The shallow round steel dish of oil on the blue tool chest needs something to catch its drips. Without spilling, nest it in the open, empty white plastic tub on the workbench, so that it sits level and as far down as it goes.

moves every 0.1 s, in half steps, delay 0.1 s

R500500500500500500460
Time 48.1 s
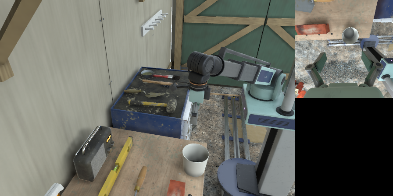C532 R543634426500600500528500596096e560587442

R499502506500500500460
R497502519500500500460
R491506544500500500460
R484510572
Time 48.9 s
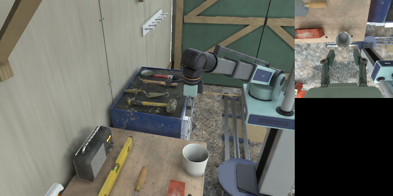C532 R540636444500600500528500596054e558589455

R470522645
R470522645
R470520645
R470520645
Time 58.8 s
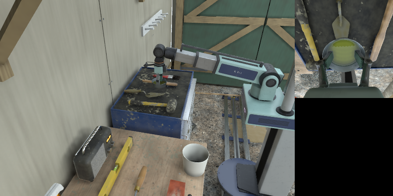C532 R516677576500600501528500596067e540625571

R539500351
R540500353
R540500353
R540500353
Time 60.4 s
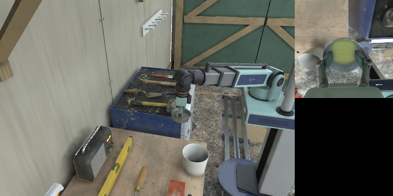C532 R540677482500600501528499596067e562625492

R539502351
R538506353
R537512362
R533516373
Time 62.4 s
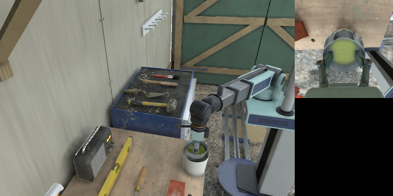C532 R551692436500600500528500596067e570638452

R500596500
R500580500
R500562500
R502544500
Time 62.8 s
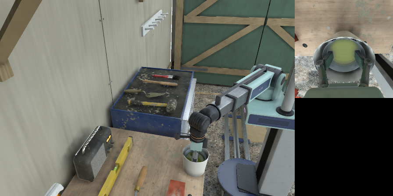C532 R551707436500600500528500596067e570651452

R500528500
R500516500
hold
R500502500
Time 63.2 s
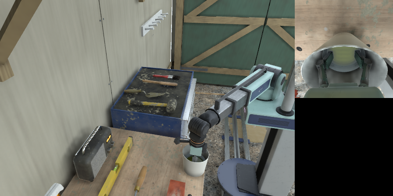C532 R551713436500600500528500596067e570656452

hold
R500500498
hold
R499500496
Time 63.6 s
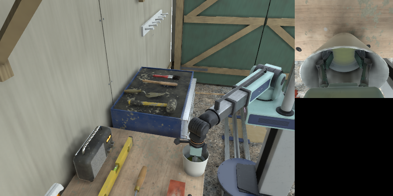C532 R551713436500600500528500596067e570656452

hold
hold
R500498498
hold
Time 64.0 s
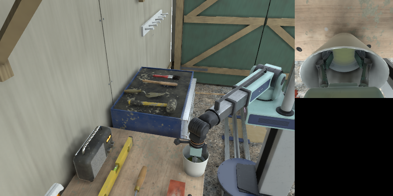C532 R551714435500600500528500596067e570656452

hold
hold
R500500502
R501500504
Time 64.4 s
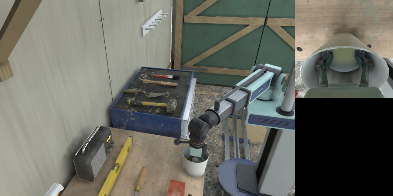C532 R551713435500600500528500596067e570656452

R501500506
R501500506
hold
hold
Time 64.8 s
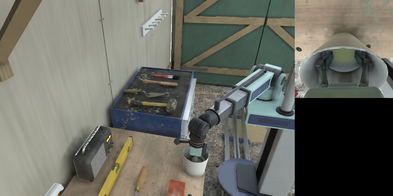C532 R551713436500600500528500596067e570656452

hold
R500498500500512500500
R500498500500524500500
R500498500500534500500
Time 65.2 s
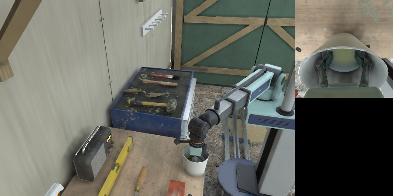C532 R551714436500600500529500596067e570656453

R500500500500538500500
R500504498500528500500
R500510498
R500516500
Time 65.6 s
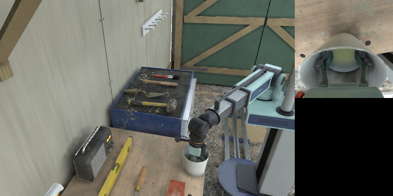C532 R551714436500600500546500589067e570656453

R500520500
R500522500
R500520500
R500518500
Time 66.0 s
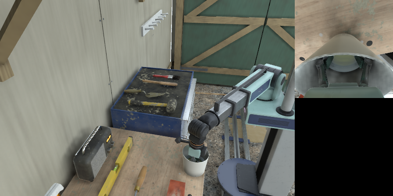C532 R551716436500600500548500588067e570659453

R500514500
R500510500
hold
hold
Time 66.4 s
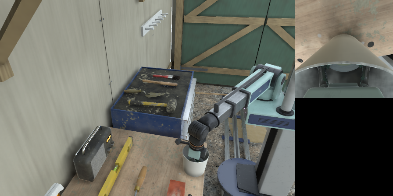C532 R551718436500600500548500588066e570660453

hold
hold
hold
R500500500500500500490
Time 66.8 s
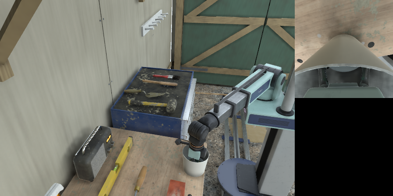C532 R551719436500600500548500588066e570661453

R500498500
R500494500
R500490500
R500484500
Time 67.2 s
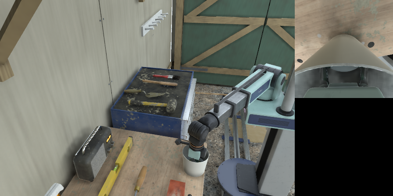C532 R551718436500600500548500588057e570660453

R500474500
R500452500
R500428500
R500402500
